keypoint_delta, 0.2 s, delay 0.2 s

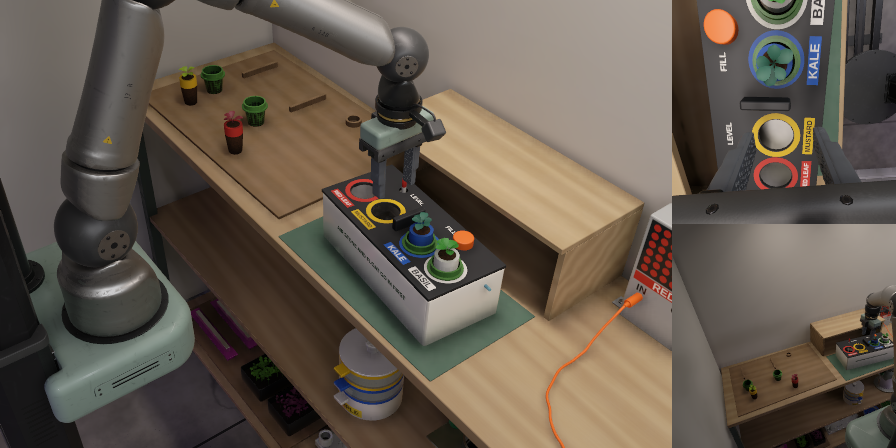R 95 730 1004, 0 100 0, -80 0 -60, 53. Base. Camera 921, 0 63 78, 100 0 0

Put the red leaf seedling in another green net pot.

R437504577499499500499499500 B500500500
